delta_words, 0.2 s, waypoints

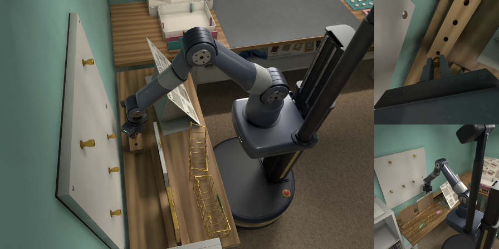R -236 1027 677, -19 98 8, 56 4 83, 16. Base. Camera 1136, 0 81 58, 100 0 0

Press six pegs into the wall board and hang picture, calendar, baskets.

R right 13 up 50 away 3 tipnear 3 cw 2 tipleft 7 close 16
